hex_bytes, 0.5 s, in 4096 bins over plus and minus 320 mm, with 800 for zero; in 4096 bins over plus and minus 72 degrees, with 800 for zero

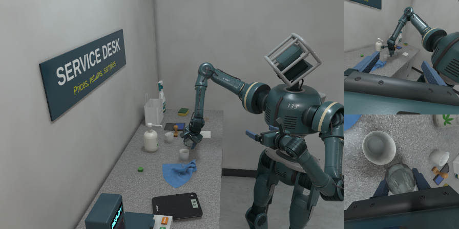R 67 885 1621, -23 87 44, -68 -46 57, 56. L 354 585 1167, -38 10 92, 93 4 37, 110. Camera 958, -2 39 92, 100 4 0

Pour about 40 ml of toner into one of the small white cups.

7F47F78167D1725794916800800800800800800000
